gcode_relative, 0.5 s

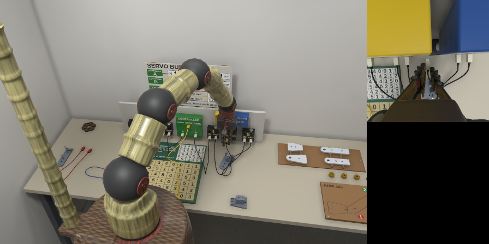R 754 -170 66, 17 1 -98, 9 -100 0, 12. Base. Camera -543 -373 1264, 74 24 -63, 27 -96 -5

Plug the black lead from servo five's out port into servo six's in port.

G91 G1 X12.3 Y0.7 Z0.2 A0.0 B0.1 C1.5 S0.4
